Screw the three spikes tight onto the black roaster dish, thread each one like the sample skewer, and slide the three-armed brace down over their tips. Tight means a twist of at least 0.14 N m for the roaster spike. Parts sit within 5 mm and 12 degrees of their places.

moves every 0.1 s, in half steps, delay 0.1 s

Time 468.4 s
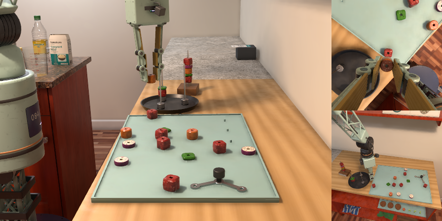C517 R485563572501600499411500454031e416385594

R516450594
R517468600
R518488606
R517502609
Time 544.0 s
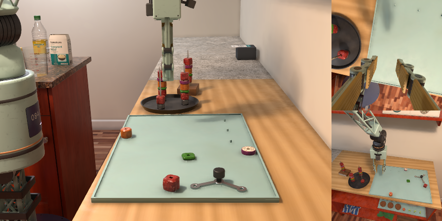C517 R500561551499600502502502400049e425392581

R518540393
R517542396495498498500
R517540396495496498500
R517540396
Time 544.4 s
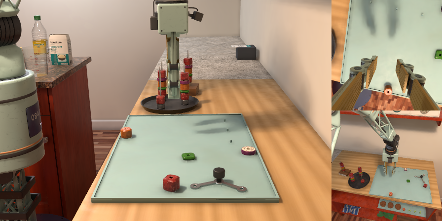C517 R504569529499600502504502400049e431401567

R518540393
R517542396496498497500
R517540396496496497500
R516540394
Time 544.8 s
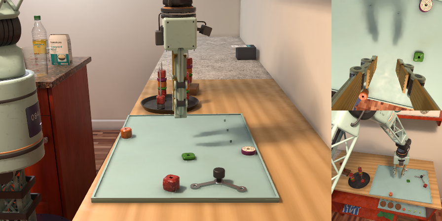C517 R507576508499600502506502400049e436411554

R516540398495498498500
R513534418495498498500
R510524442
R504512469
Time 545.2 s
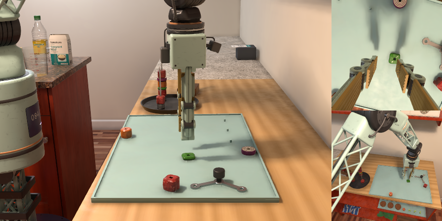C517 R511584488499600502508502400049e440422541

R501506488
hold
hold
R500524500
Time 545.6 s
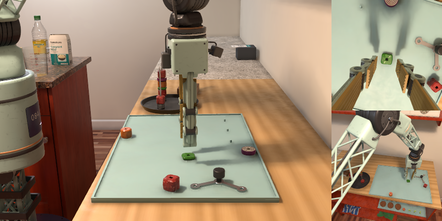C517 R511585484500600500508500400049e441424539

R500546500
R500558500
R500546500
R500528500
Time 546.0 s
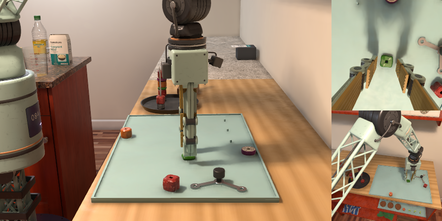C517 R511593484500600500508500400049e443428537

hold
hold
R500500500500500500481
hold
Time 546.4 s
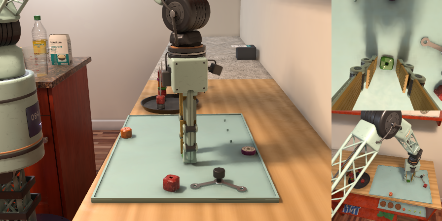C517 R511596484500600500508500400049e444430536

hold
hold
hold
hold
R500476504500500500496
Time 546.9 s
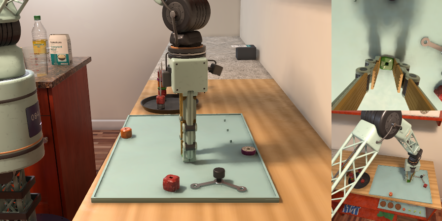C517 R511597484500600500508500400032e444430536

R497454515
R492440545500502500500
R489448576500504500500
R484456597501504502500
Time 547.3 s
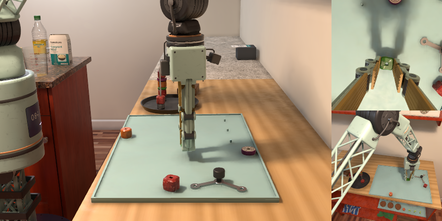C517 R510589488501600500508500400032e441423540

R483460600502504504500
R483464600504504503500
R483464600504504503500
R481464601504504503500
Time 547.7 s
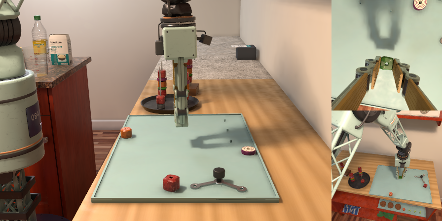C517 R507580508501600498504498400032e437411555

R483464600505504504500
R483464600505504504500
R481464601505504502500
R482466602505504502500
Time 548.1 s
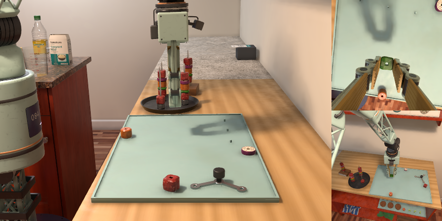C517 R504573529501600498501498400032e432401568

R484464602504504503500
R485464599504504503500
R483464600504504503500
R481464601505504502500
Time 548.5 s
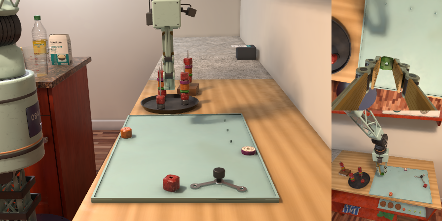C517 R500565550501600498498498400032e426393582

R484466602505504502500
R482468602504504503500
R483472604504504503500
R483482604504504503500
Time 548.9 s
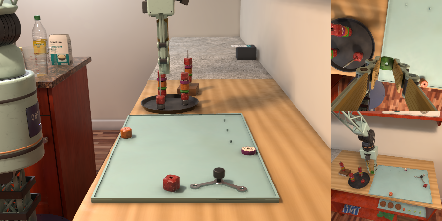C517 R496558572501600498495498400032e419386595

R483490600505504502500
R487498582
R491500559505502502500
R496504531
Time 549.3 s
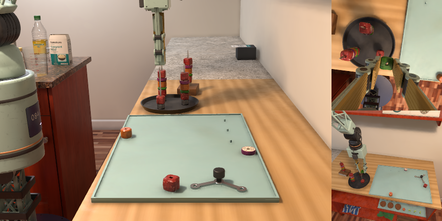C517 R493555592501600498493498400032e414383605

hold
hold
hold
R500516500
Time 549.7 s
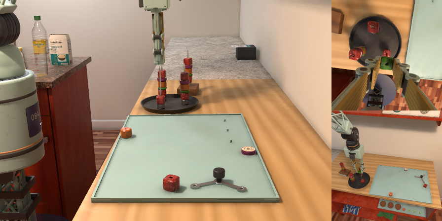C517 R492555596500600500492500400032e414383606

R499530498
R500542500
R500546500
R500566500
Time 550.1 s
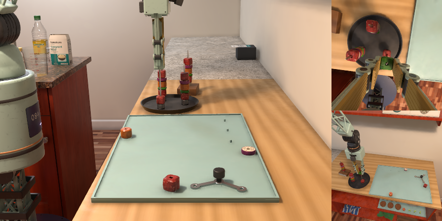C517 R492561595500600500492500400032e418385605

R500582500
R500586500
R500576500
R500556500
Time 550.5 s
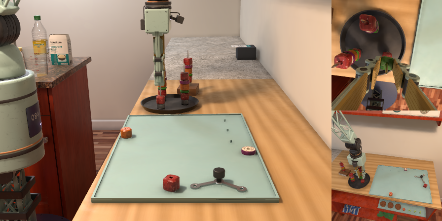C517 R492576596499600500492500400032e431392604

R500536500499500498517
R500516500
hold
hold
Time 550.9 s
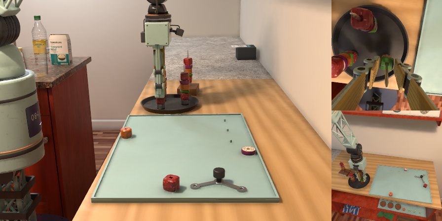C517 R492585596499600500492500400045e437397603

hold
hold
R500476500
R500448500
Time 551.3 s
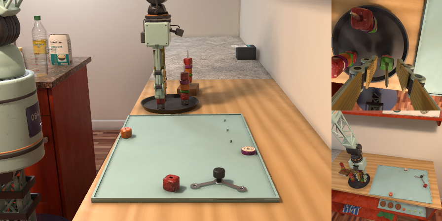C517 R492585596500600500492500400049e437396603

R500418500
R500406500
R500396500
R499394498
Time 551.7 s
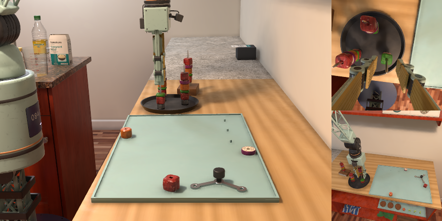C517 R492570596500600500492500400049e425389605

R496400488
R490414473
R481452442
R471492416
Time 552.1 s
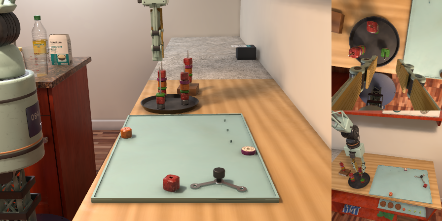C517 R491549593501600500492500400049e409380606

R468522402
R465530401
R467538404
R468546406
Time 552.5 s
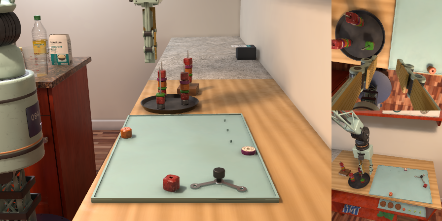C517 R485551575500600501492501400049e407380597

R468552411
R469556412
R470560414
R471564416
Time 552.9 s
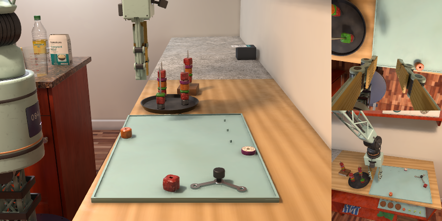C517 R479561556500600502492502400049e411384585

R470566419
R470566419
R473564419
R473562424
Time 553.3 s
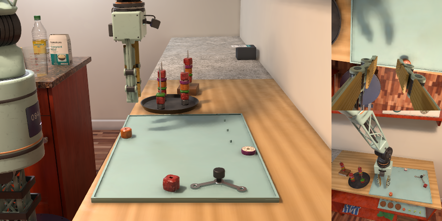C517 R473574539500600502492502400049e417391571

R478552437
R484536454
R491518475
hold
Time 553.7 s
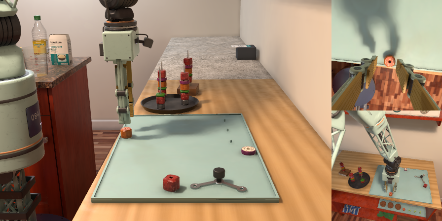C517 R468585526500600502492502400049e421398559

hold
hold
R500518500
R500534500
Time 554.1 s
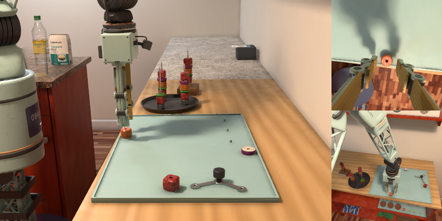C517 R467585525500600500492500400049e421398558

R502544499
R500536500
R500520500
hold
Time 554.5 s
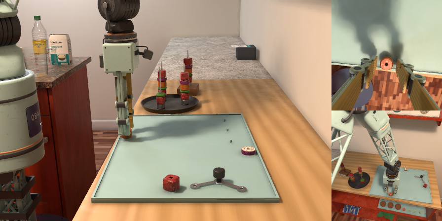C517 R468593525499600500492500400049e426402555

hold
R500500500499500498480
hold
hold
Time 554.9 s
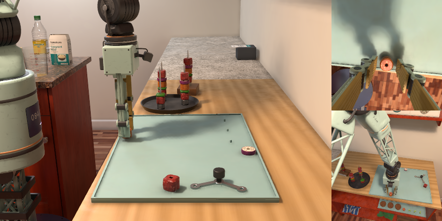C517 R468594525500600500492500400049e426403555

hold
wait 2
R500500500500500500497
hold
hold
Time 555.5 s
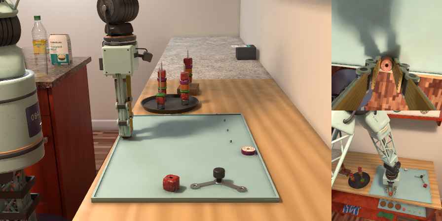C517 R468594525500600500492500400031e426403555

R500476504
R504450512
R513430536
R520428559
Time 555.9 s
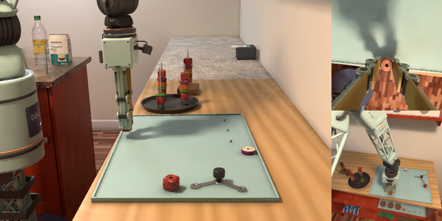C517 R468587526501600499492499400031e423400558

R527430576501500502500
R528432582
R531436583
R529434584
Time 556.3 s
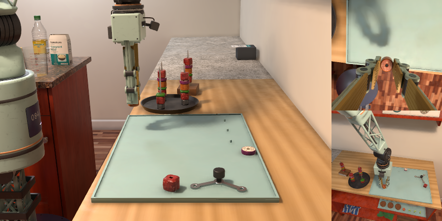C517 R474573542500600498492498400031e417390573

R529436584
R530438586
R532444589
R534452593
